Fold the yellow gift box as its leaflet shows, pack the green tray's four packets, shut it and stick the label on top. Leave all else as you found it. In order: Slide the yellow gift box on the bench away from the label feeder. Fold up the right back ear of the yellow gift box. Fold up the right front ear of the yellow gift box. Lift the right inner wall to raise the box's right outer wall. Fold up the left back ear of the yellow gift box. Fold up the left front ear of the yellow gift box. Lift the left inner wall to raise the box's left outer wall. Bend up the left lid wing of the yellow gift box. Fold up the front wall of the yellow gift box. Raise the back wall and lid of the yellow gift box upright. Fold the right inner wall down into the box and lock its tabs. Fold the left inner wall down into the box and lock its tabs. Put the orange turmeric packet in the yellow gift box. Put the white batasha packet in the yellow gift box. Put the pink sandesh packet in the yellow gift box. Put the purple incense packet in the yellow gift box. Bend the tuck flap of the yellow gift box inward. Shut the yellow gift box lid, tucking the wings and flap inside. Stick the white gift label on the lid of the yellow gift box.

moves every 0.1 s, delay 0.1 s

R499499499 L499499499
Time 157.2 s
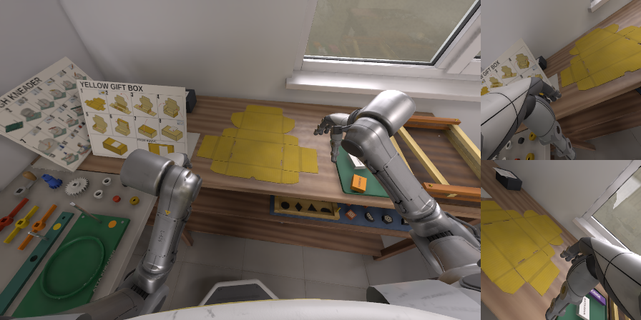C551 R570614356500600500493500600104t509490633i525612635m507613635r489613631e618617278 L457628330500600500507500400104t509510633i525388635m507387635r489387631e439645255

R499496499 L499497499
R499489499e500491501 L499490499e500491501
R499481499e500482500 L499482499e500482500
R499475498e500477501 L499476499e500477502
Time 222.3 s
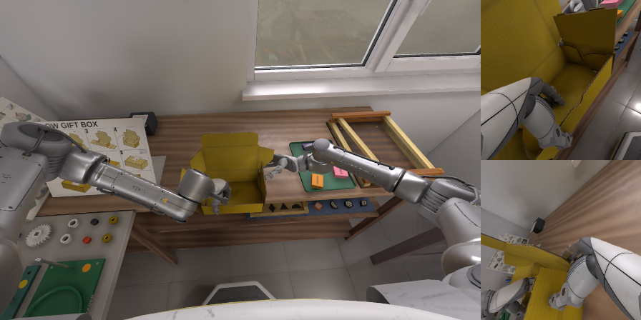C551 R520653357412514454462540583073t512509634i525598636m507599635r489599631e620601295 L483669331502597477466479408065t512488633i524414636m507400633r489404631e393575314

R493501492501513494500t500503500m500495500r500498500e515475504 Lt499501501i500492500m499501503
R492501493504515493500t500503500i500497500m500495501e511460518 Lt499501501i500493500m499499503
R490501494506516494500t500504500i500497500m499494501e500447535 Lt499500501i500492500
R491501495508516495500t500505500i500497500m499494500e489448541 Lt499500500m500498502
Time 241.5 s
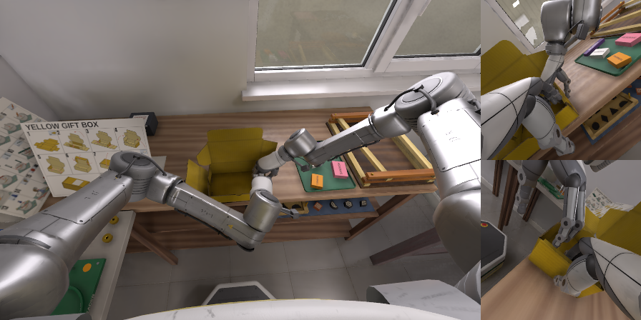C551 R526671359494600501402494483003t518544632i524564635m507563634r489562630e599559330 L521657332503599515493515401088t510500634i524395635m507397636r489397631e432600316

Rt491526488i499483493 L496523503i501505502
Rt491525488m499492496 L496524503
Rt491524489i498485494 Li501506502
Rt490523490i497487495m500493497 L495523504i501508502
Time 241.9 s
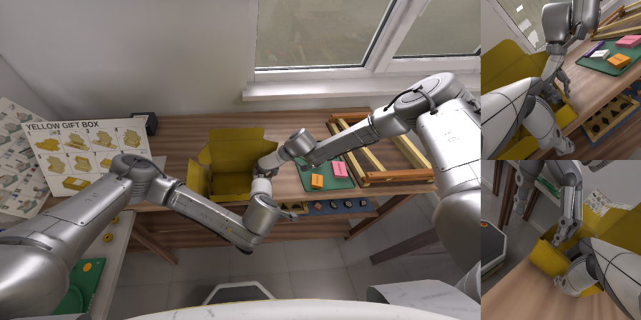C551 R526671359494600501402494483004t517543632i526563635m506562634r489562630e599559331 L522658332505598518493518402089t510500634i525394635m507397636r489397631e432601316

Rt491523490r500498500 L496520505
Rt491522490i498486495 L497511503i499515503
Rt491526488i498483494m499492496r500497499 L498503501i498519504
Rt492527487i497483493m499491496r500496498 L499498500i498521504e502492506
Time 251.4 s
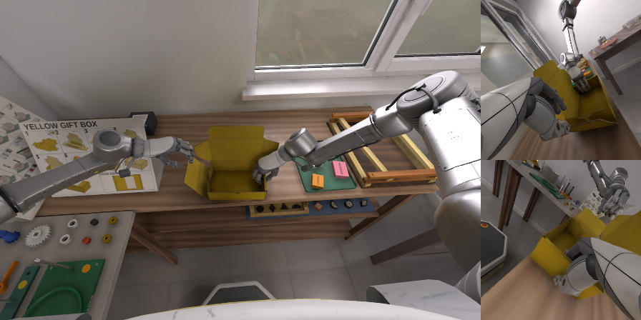C551 R526670357494600500402494483003t518544632i525565635m507562634r489560630e600558328 L452637356538591516416541465026t515471634i525429635m507428635r489428631e362589273

R500503499t492526488 L518507496501492499500
R500505499t492526488 L513505497501494499500
Rt492526488 L509503499501496499500
R500505499t492526488 L506503501500496499500
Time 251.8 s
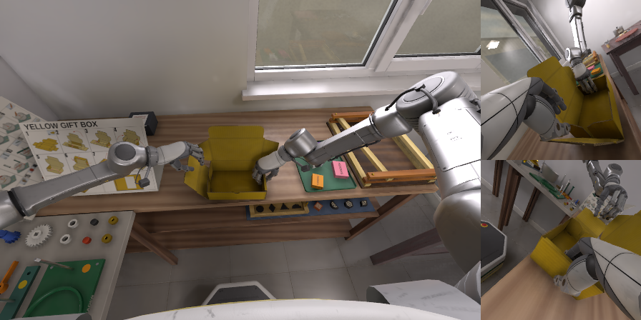C551 R526670358494600501402494483003t518544632i525564635m507562634r489560630e600559329 L460640355538590522422543455026t515471634i525428635m507428635r489428631e363589275

Rt492526488 L504503504500495500500
Rt492526488 L501503507500494500500
Rt492526488 L499501511500493500500
Rt492526488 L498500514500491500500
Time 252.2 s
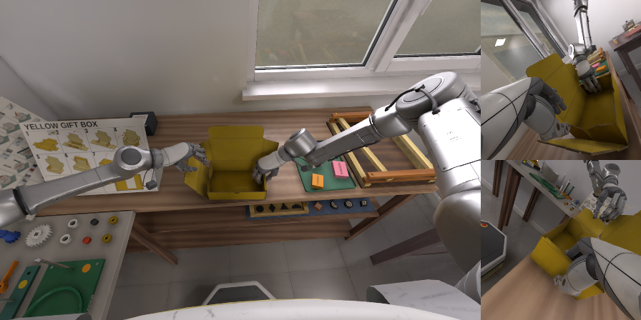C551 R526670358494600501402494483003t518544632i525564635m507562634r489560630e600559329 L462642357536590525426544449026t515471634i525428635m507428635r489428631e363588277

Rt492526488 L498499517500491501500
Rt492526488 L498499518500492501500
Rt492526488 L499499519500493500500
Rt492526488 L499499519501494500500
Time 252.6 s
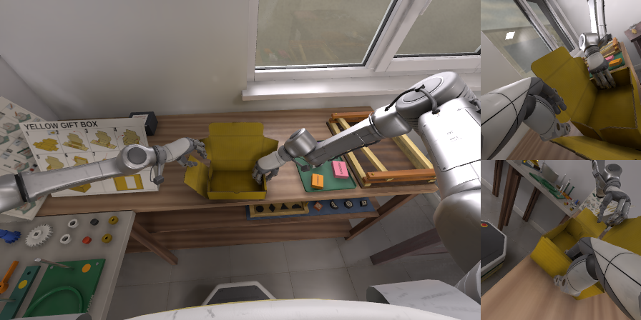C551 R525670358494600501402494483003t518544632i525564635m507562634r489560630e599559329 L461642365533590529433543440026t515471634i525428635m507428635r489428631e364580284

Rt492526488 L500499514501495500500
R501505499t492526488 L501499506
Rt492526488 L500496494r499500501
Rt492526488 L499489482e494474503
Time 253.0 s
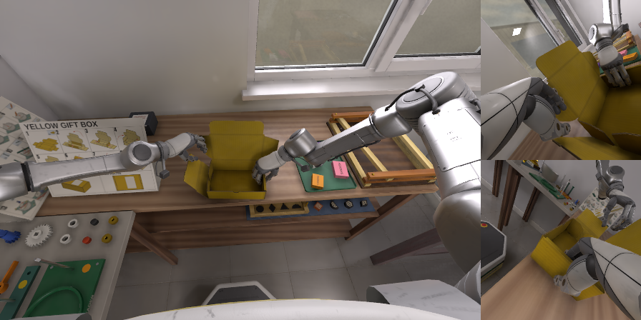C551 R525670358494600501402494484003t518544632i525565635m507562634r489560629e600559329 L461642371531590532437544436026t515471634i525428635m507428635r489428631e367577289

Rt492526488 L498485476499503500500
Rt492526488 L495486479499507501500
R501503499t492526488 L491490483499511502500r501500499
R501501499t492526488 L485492486499515502500
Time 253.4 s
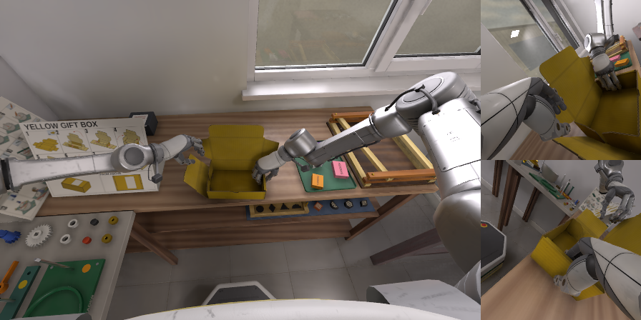C551 R525670358494600501402494484003t518544632i525565635m507562634r489560630e599559329 L459637362532590530434544439026t515471634i525428635m507428635r488428632e362571285

R503500500500499500500t492526488 L482494488499517501500
R508499502500497500500t492526488 L482495488499518501500
R512500503500495500500t492526487 L483499489499518501500t499503500i500496500m500496500r500496500
R514500504500494500500t492526487 L483506489499517501500t499507500i500493500m500493500r500492500e505516495
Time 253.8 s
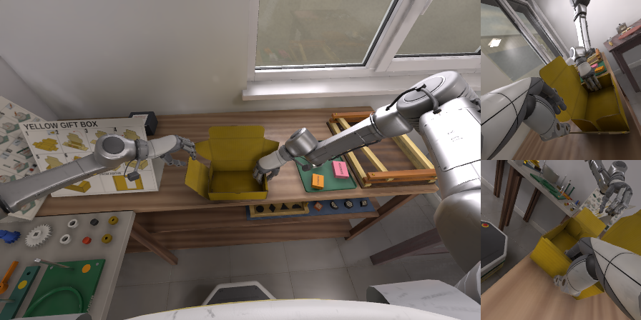C551 R527670358494600500402494482003t518544632i525564635m507562634r489560630e600558328 L452635356535591520420541456026t515471634i525428635m507428635r489428631e360585272

R514500504500494500500t492526487 L483512489499517501500t498509500i500490500m500490500r500490500
R512500503500495500500t492526488 L483516490499517502500t499508500i500492500m500492500r500492500
R509499503500497500500t492526488 L485519492499514502500
Rt492526488 L490520494499510501500
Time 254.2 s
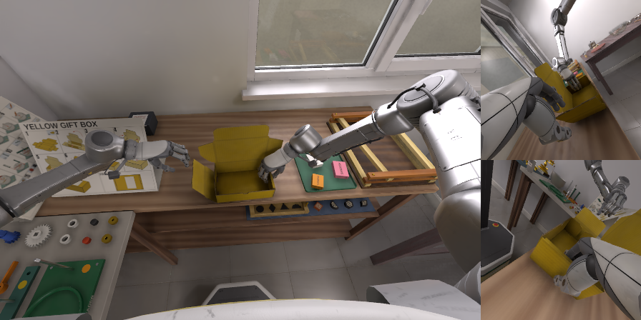C551 R532670360494600500404494474003t518544632i525564635m507562634r489560630e600558328 L444639352538592510411539478045t514480634i525418635m507418635r489418631e362591270

Rt492526487 L497521496499506501500
Rt492526487 L501523498500503501500
Rt492526487 L503518499500501501500
Rt492526487 L502509499
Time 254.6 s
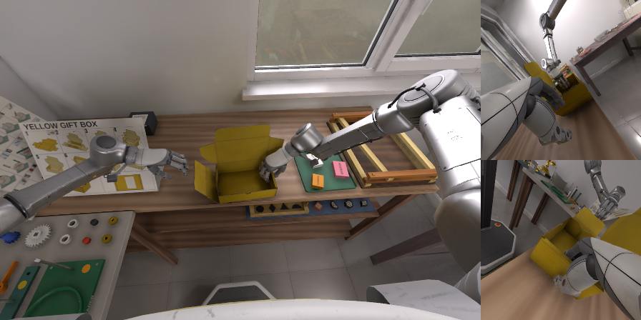C551 R533670360494600500404494473003t518544632i525564635m507562634r489561630e600558328 L442649350538592505408538487049t513482634i525417635m507416635r489416631e365595272

Rt492526488
Rt492526488
Rt492526488
Rt492526487 L501499499
R501500499t492526487
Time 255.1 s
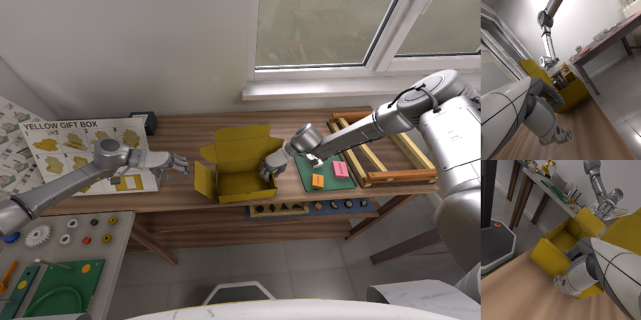C551 R533670360494600500404494473003t518544632i525564635m507562634r489561630e600558328 L442651350537593505408538487049t513482634i525417635m507416635r489416631e365596272

R502500499t492526487
Rt492526488
Rt492526488
Rt492526488
Rt492526488
Rt492526488 L503499498
Rt492526487 L516500497500499498500
